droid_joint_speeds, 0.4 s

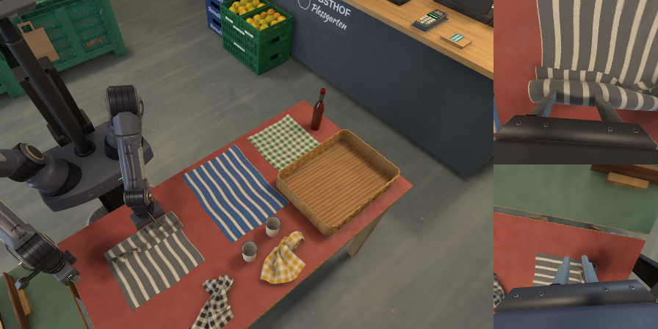R joints 3 33 6 90 -27 61 91, 508 -236 171, 0 0 -100, -97 -25 0, 22. L joints -27 50 -11 101 -18 38 34, 450 56 63, 0 0 -100, -1 -100 0, 75. Torso joints 537. Base. Camera 1118 1 1216, -47 36 -80, 62 78 -1

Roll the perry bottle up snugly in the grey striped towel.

[0.00, 0.00, 0.00, 0.00, 0.00, 0.00, 0.00, 0.80, 0.01, 0.01, 0.00, -0.03, 0.00, 0.02, -0.01, 0.31, 0.000, 0.000, 0.000, 0.000]
